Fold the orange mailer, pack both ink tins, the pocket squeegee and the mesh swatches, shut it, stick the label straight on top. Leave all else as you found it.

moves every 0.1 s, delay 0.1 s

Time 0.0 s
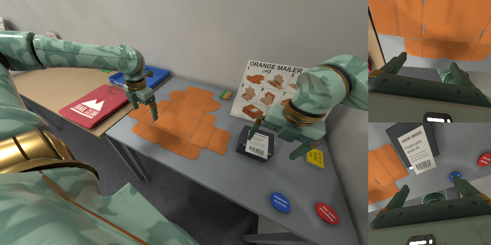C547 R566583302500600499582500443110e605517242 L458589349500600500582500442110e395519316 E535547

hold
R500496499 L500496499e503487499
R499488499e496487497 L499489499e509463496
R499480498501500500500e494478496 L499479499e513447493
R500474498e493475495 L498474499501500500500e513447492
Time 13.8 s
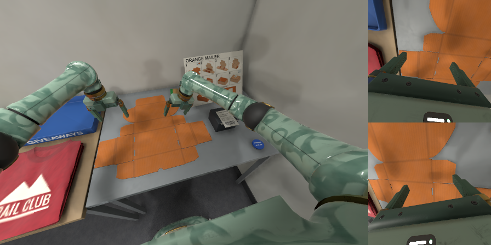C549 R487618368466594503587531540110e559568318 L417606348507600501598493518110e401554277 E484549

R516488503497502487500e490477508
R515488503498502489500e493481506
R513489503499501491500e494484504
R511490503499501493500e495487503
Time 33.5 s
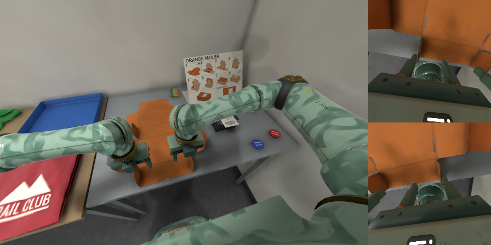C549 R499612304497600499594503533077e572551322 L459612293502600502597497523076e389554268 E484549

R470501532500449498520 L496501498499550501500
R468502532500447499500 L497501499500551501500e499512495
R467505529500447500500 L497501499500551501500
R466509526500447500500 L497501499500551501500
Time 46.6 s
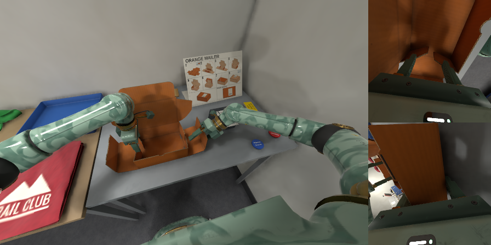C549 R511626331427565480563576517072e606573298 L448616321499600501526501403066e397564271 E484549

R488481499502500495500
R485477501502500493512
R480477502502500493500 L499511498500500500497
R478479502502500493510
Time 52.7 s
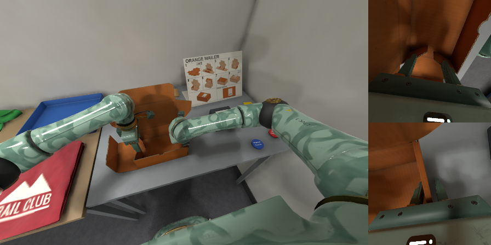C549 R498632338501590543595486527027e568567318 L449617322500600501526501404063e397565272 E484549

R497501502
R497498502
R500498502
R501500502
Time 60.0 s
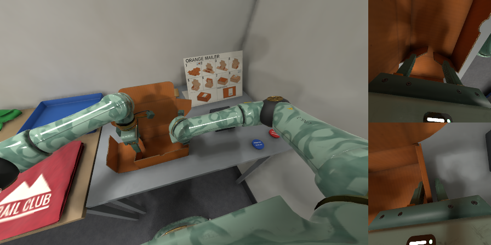C549 R498631338500590544595485529027e569566318 L449616321500600501526501403067e397564271 E484549

hold
L499506499
hold
hold
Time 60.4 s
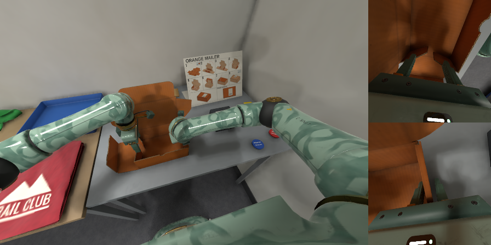C549 R498632338501590544595485529026e568566318 L449616321500600501526501403067e397564271 E484549

R502510501
R501512501
R501513501
R502513501
R502513502
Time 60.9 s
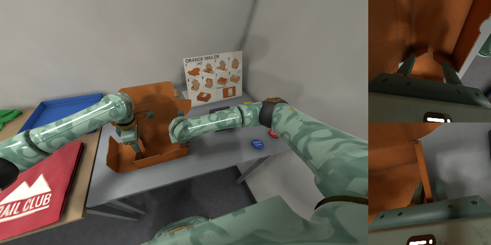C549 R498632338500590543595486529026e568566318 L449616321500600501526501403067e397564271 E484549

hold
hold
hold
hold
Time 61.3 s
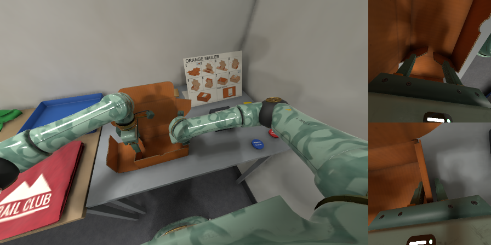C549 R498633338501590543595486529026e568566318 L449616321500600501526501403067e397564271 E484549

hold
hold
R500508502501501503500 L499504499
R498504501500501508496 L499500499
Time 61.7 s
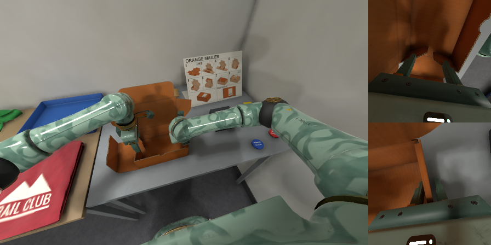C549 R498633338500591542595486529026e568566318 L449616321500600501526501403067e397564271 E484549

R496503501500500510500 L497493498
R496503501500500509485 L495486497
R498503501500500506500 L493482494
L492483490500497500504
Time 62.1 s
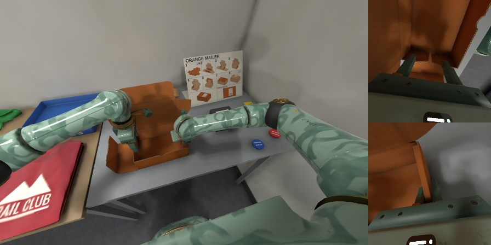C549 R496632337488591539596500529010e574567317 L447611319500600501526501403068e394560270 E484549

L490485488498485496500
L488487489495471492500
R501504501 L485491491494462490500
L483493494494458489500
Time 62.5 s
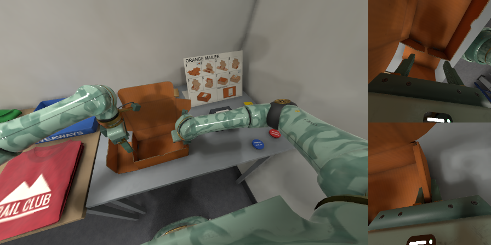C549 R496632337487591539595501530010e574567317 L443606315508600498553494415072e389557267 E484549

L482494495494456488500e479499474
L482494496493456487500
L482495497493457487500
L481496498494457488500
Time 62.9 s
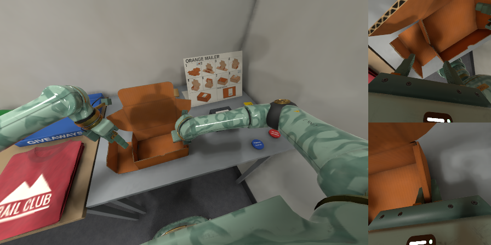C549 R496632337487591539595501530010e574567317 L434603313529596501592472473072e377555253 E484549

L481495499494456489500
L482495499494459489500
L489497499496475493500
L496499500
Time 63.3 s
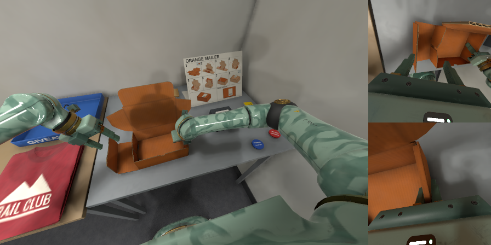C549 R496632338487591539595501530010e574567317 L427601312539591512588459525072e372554243 E484549

hold
L500500500500500500500
L500500500
L500503500501500499500
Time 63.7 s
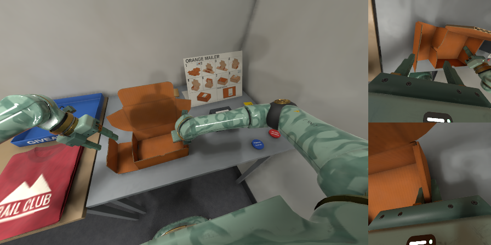C549 R496632337487591539595501530010e574567317 L427601312540591513586458528072e371554241 E484549

L497519499503500492500
L494535497505500484508
L495541497505500481500
L500540499506500481497
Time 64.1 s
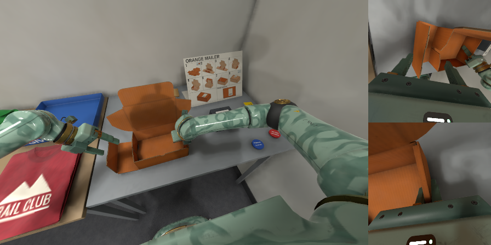C549 R496632337487591539595501530010e574567317 L425611311553583517579444526080e371558236 E484549

L501538500506500481500
L502535501506500483496
L511523504504500489500
L521509507
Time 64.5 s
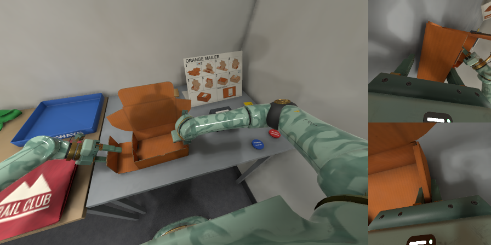C549 R496632337487591539595501530010e575567317 L426626312573565523562424520073e374570231 E484549

L521502506
L517501505500500500500
L512495503500500502500
L510488503499500504503
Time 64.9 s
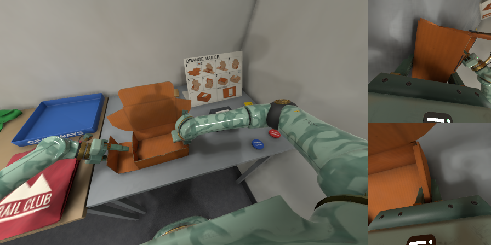C549 R496632338487591539595501530010e574567317 L433627314573564524561423520073e376573233 E484549

L510480504498500506500
L513477504498500507511
L517477506498500507500
L519480506498500507510
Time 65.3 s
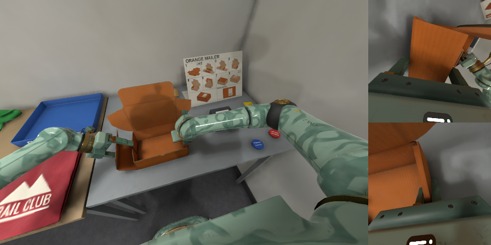C549 R496632338487591539596501530010e574567317 L438618315567571522568430522087e375569237 E484549

L520483507498500507500
L520487507498500507505
L519490506
L517493506
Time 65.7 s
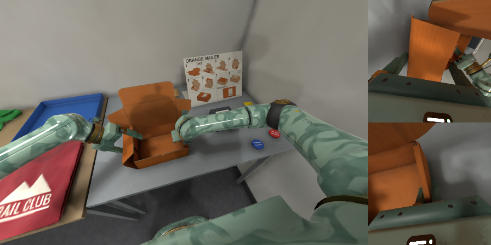C549 R496632338487591539596501529010e574567317 L446612318559579519575438524103e377565245 E484549

L517495505500500500500
L515497505500500500483
L508500503
L499504500500500499471
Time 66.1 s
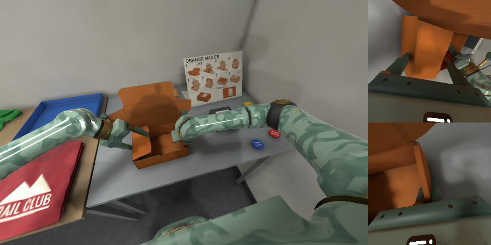C549 R496632338487591539596501529010e575567317 L452611320558579519576439524088e380565250 E484549

L497507498500500500500
L500508498499500503493
L500510500499499509500
L502510502501497514497
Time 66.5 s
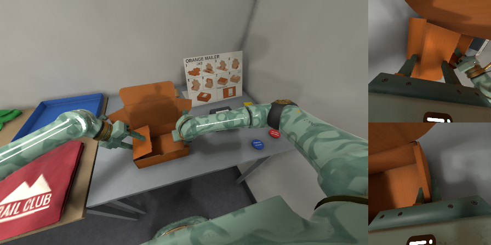C549 R497632338487591540596501529010e575567317 L450613320553583518579444525063e379565250 E484549

L502512503502496517500
L502513504503496518496
L501513504504496518500
L501514505505497517494
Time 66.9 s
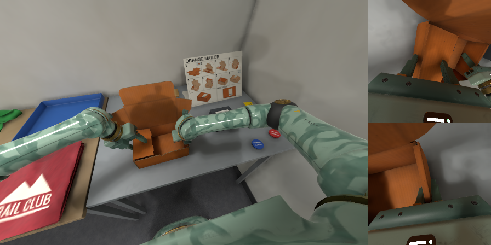C549 R496632338487591540596501529010e575567317 L450618321524594524590469529058e384562259 E484549

L500514505507497516500
L500515505508498516491
L498515504508499515500
L498515503508499513479
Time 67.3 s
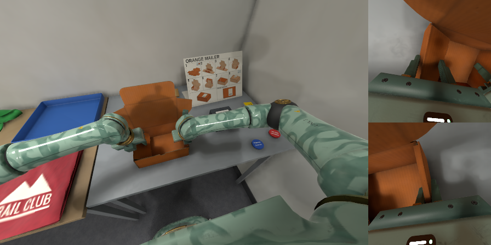C549 R497632338488591540596500529010e575567317 L448622322501595532595488530046e388562264 E484549

L495515502507499510500
L496517501505500507500
L492517499501500507500
L488516497498500508500e504502504
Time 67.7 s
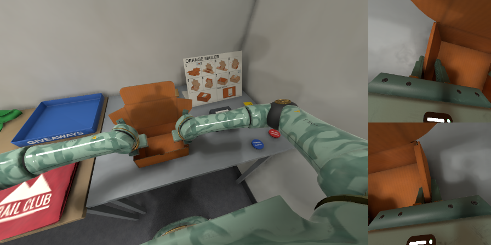C549 R497632338488591540596500529010e574567317 L445626323486590540595501531027e391565266 E484549

L486512496497500510500
L486507497497500510500
L490507497497499507500
L493508498
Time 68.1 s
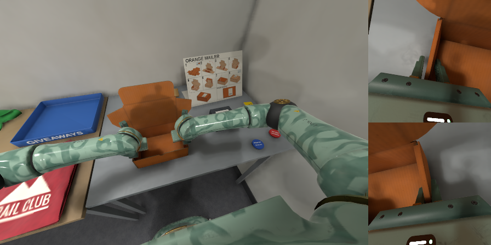C549 R496632338488591540596500529010e574567317 L442629321475589537594513530027e393565268 E484549

L495510499499500502500
L495510499
L495510499
L495511499
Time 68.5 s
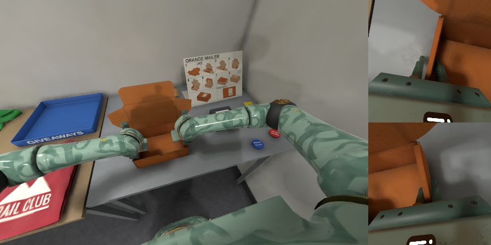C549 R496632338488591540596500529009e574567317 L442631321474589537594515530026e394565268 E484549

hold
hold
R499500501500500500500 L499500501500500500500
hold
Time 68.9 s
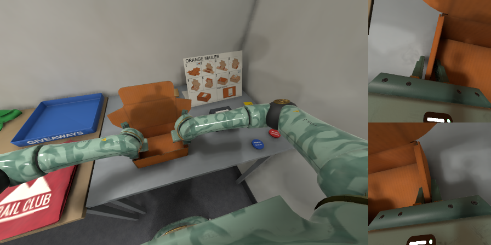C549 R496632338488591540596500529010e574567317 L442631321474590535594515530026e394566268 E484549

L499501501
hold
hold
R501503499500500500496 L495501499501501501500
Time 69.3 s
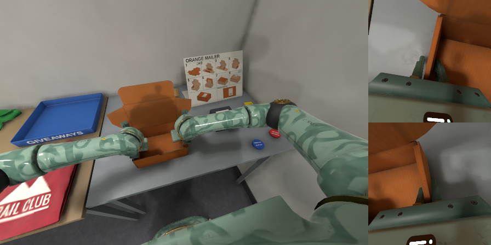C549 R496632338487591539596501528009e574567317 L442631321474590536594515530026e395565268 E484549

R501505499 L492501498501503501500
L491501498
L491502498500501501500
hold
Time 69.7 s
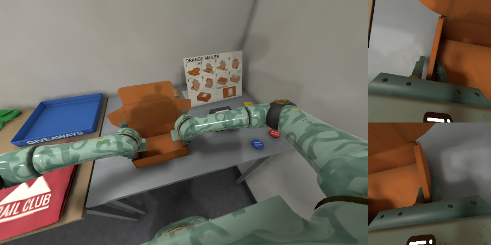C549 R495632337487591539596502528009e574567317 L440630321475590537595515528027e393565267 E484549

R502505501
hold
hold
hold
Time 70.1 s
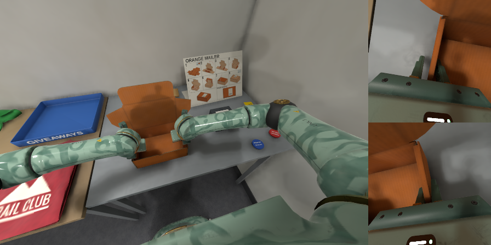C549 R495632337487591539596502528009e574567317 L440630321475590537595515528027e392565267 E484549

hold
L495505500
L495508500
L495511499
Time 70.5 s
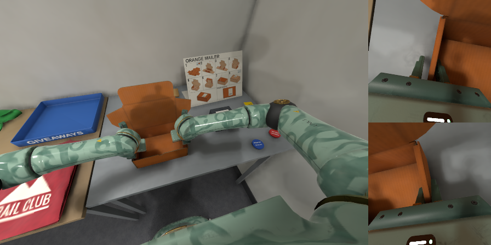C549 R495632338487591539596502528009e574567317 L440631321476590537595514528027e392565267 E484549

L495513499
hold
L495511499
hold
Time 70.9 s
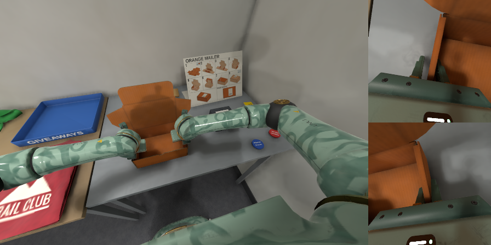C549 R495632338487591539596502528009e574567317 L440632321476590537595514528027e392566267 E484549

hold
L495511500
L496513500
L495515500
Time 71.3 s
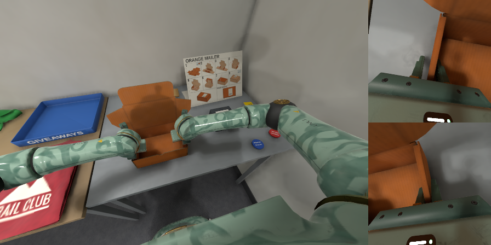C549 R495632338487591539596502528009e574567317 L440632321476590536595514528026e393566267 E484549

L495515500
L495515500
hold
hold
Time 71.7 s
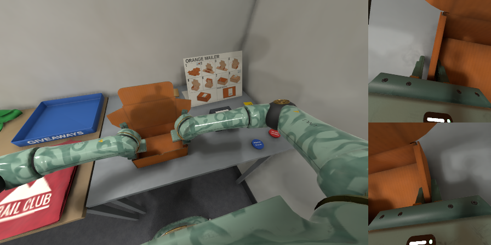C549 R495632338487591539596502528009e574567317 L440632321476590536595514527026e393566267 E484549

hold
hold
R502501501502500498510 L497506502503500499500
R501497502502500498525 L499500502505500494508
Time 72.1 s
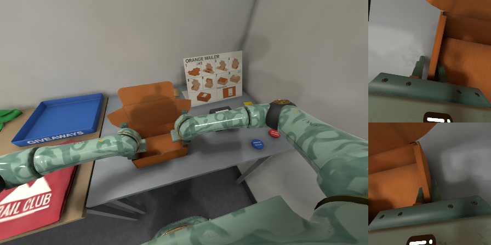C549 R495632338487591539596502528009e574567317 L440632321477591535595514527026e393566267 E484549

R501493502502500499500 L501495503506499492500
R500489500500500500500 L503489501504499492500
R502474494493500498500 L504473495496500493500
R505458490486500496500 L503459489487500494500
